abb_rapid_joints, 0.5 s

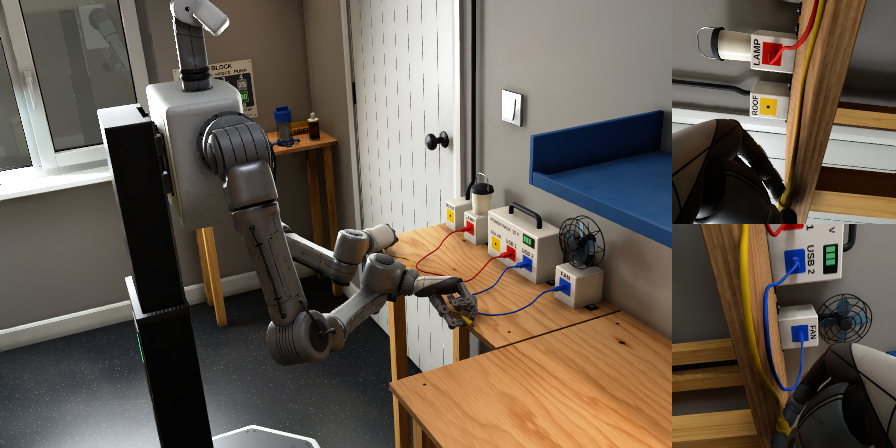R joints 3 23 -41 96 -54 -79 44, 530 -321 4, 20 -77 -61, 95 0 31, 0, tips 18 40 122, 19 63 125, 7 48 71, -11 45 63. L joints 18 13 -63 86 -49 -101 52, 530 150 3, 20 77 -61, -95 0 -32, 0, tips 18 -40 121, 19 -64 123, 7 -48 71, -11 -45 63. Torso joints 784. Camera -212 -1528 845, 32 87 -38, 93 -37 -7
T_ROB_R: MoveAbsJ [2.7,23.0,-40.6,96.4,-54.4,-79.2,43.9], vmax, fine, tool0;
T_ROB_R: g_MoveTo 0.0;
T_ROB_R: Set_thumb [17.9,40.0,122.3];
T_ROB_R: Set_index [18.5,63.4,124.6];
T_ROB_R: Set_middle [6.9,48.0,71.3];
T_ROB_R: Set_ring [-10.8,44.9,63.3];
T_ROB_L: MoveAbsJ [17.9,12.6,-62.8,86.2,-49.4,-101.0,51.6], vmax, fine, tool0;
T_ROB_L: g_MoveTo 0.0;
T_ROB_L: Set_thumb [18.0,-40.2,121.5];
T_ROB_L: Set_index [18.6,-63.8,123.4];
T_ROB_L: Set_middle [7.1,-48.0,71.2];
T_ROB_L: Set_ring [-10.8,-45.3,63.4];
Set_torso [783.7];

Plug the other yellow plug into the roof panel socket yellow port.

T_ROB_R: MoveAbsJ [2.3,23.2,-40.4,97.8,-54.1,-79.7,42.7], vmax, fine, tool0;
T_ROB_R: Set_thumb [17.9,48.5,119.8];
T_ROB_R: Set_index [20.6,53.2,119.3];
T_ROB_R: Set_middle [6.9,48.0,68.7];
T_ROB_R: Set_ring [-10.8,46.3,60.8];
T_ROB_L: MoveAbsJ [17.6,12.9,-62.6,87.7,-49.4,-101.4,50.5], vmax, fine, tool0;
T_ROB_L: Set_thumb [19.0,-47.4,119.7];
T_ROB_L: Set_index [19.6,-54.9,120.5];
T_ROB_L: Set_middle [7.2,-48.5,68.2];
T_ROB_L: Set_ring [-11.3,-46.6,60.9];
Set_torso [782.5];
